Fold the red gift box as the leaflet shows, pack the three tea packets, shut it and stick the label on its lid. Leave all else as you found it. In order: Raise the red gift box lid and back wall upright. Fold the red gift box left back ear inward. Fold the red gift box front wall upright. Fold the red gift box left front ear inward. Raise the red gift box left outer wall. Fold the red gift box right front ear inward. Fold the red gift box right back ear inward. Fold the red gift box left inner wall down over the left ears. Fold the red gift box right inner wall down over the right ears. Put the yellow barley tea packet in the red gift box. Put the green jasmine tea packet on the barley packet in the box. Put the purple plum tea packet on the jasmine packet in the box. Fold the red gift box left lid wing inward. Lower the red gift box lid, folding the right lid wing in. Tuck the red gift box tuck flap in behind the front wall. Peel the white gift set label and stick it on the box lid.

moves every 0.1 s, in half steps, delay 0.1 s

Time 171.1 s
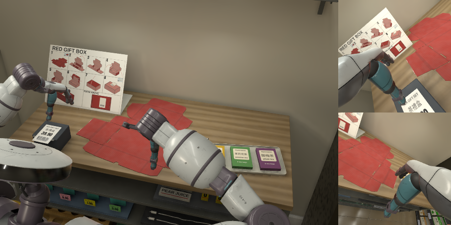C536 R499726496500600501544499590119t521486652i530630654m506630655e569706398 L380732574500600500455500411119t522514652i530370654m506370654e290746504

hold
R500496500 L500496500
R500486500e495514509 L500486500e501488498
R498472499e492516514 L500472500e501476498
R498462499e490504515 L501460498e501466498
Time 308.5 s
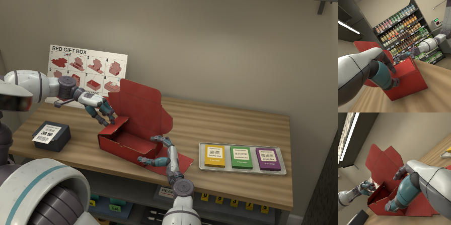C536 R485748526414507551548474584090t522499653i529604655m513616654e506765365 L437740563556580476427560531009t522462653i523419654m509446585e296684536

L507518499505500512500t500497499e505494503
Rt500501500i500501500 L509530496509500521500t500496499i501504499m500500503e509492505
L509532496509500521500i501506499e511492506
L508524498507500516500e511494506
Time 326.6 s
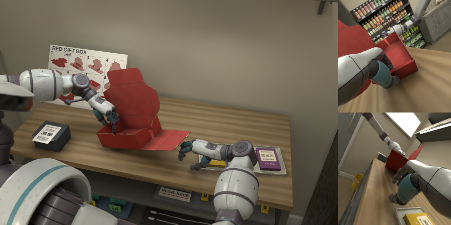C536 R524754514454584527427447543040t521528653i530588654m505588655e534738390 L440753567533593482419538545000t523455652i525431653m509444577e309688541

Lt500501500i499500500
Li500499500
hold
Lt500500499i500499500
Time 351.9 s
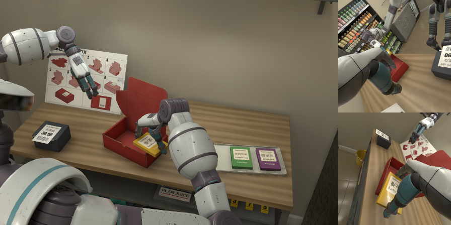C536 R486735522505599509426498567119t522485652i530627655m506627654e541721404 L414713582522598499443514581060t522482653i530402655m506402655e303663541

R433508575500492500500
R436508574t500516503i501490502m499495500
R446508564502498501500
R461508549503498499500e476500548
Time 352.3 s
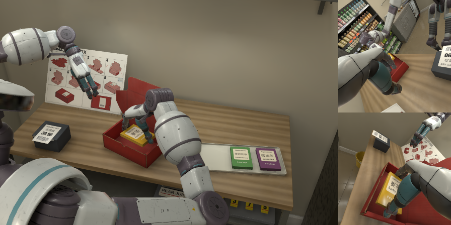C536 R470737540505600508421498562119t522486652i530626655m506627654e532723424 L414713582522598499443514581060t522482653i530402655m506402655e303663541

R479504525
hold
hold
hold
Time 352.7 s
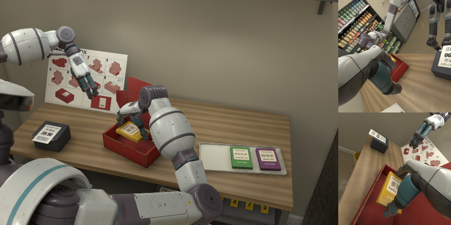C536 R466737545505599509421499561119t522486651i530626654m506627654e529723431 L414713582522598499443514581060t522482653i530402655m506402655e303663541

R506532506504500500500
R509564509505500498500
R507580504505500498500
R504572502505500498500
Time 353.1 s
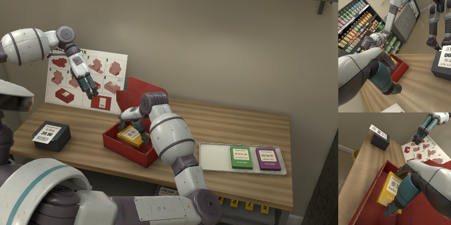C536 R467744546505599511421497561119t522486651i530626654m506627654e528727429 L413713582522598499443514581060t522482653i530402655m506402655e303663541

R499562497505500498500
R498544499
R498528499
R500514500
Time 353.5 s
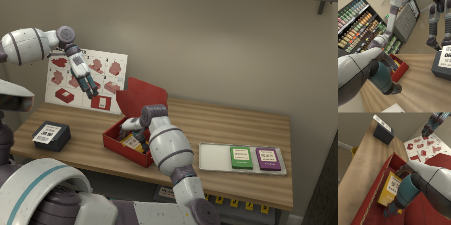C536 R468758546506599515421496561119t522486651i530626654m506627654e526733424 L414713582522598499443514581060t522482653i530402655m506402655e303663541

R500506500
hold
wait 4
R500498500
hold
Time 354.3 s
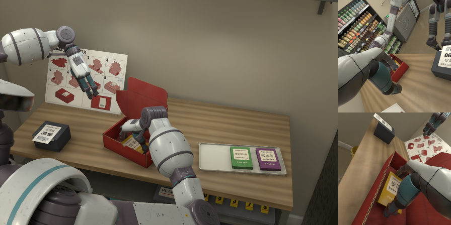C536 R467759546506599515421496561119t522486651i530626654m506627654e526733423 L414713582522598499443514581060t522482653i530402655m506402655e303663541

hold
hold
Rt500507502i500495501m500497500
Rt499500500i500499500m500499500
Rt500499500i500501500m500501500
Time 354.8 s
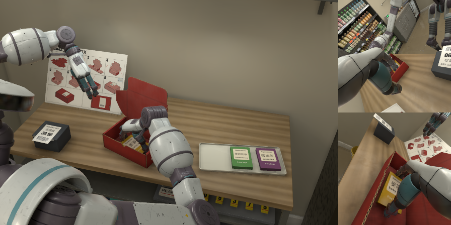C536 R467759546506599515421496561119t522486651i530627654m506627654e526733424 L414713582522598499443514581060t522482653i530402655m506402655e303663541

hold
Rt500501500i500501500m500501500
Rt500501500i500501500m500501500
Rt500497499i500504499m500505499
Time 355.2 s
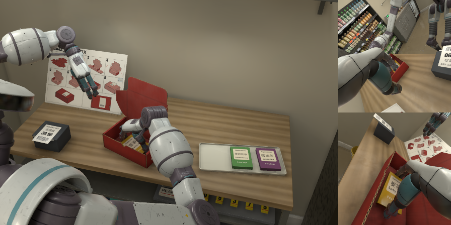C536 R467759546506599515421496561119t522484651i530629654m506629654e526733424 L414713582522598499443514581060t522482653i530402655m506402655e303663541

Rt500494498i500506497m500509497
Rt500495498i500506497
Rt500499499i500504498m500503499
Rm500499500
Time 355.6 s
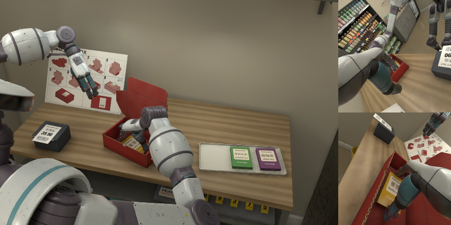C536 R467759546506599515421496561119t522479649i530631653m506637651e526733424 L414713582522598499443514581060t522482653i530402655m506402655e303663541

Rt500501500i500504497
Rt500501500i500505497
Ri500505497
Ri500505497
Ri500505497
R497490501i500507497
R496470503
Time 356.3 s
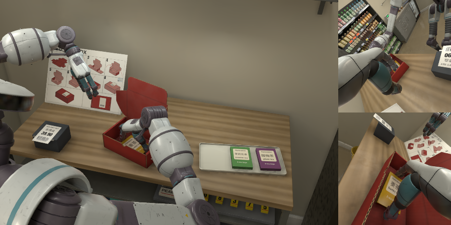C536 R467759546506599515421496561119t522481649i530630653m506636651e526733424 L414713582522598499443514581060t522482653i530402655m506402655e303663541

R495442502
R494418499
R504412484497500501500
R521424461495502502500e532462488
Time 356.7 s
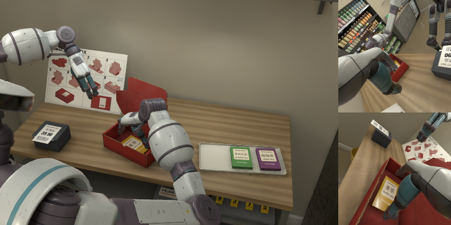C536 R467750546506599515421496561119t522481649i530633652m506636651e527729427 L414713582522598499443514581060t522482653i530402655m506402655e303663541

R540446440494504503500e540468460
R554470427490504506500
R561488422490504506500
R565498424491506504500
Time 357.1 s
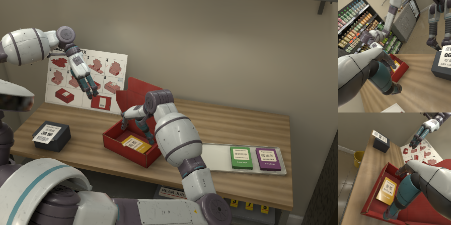C536 R474735534505599510422497563119t522481649i530633652m506636651e535723419 L414713582522598499443514581060t522482653i530402655m506402655e303664541

R569502429495510502500
R574502431497514501500
R580502439499520502500
R586502447499524502500
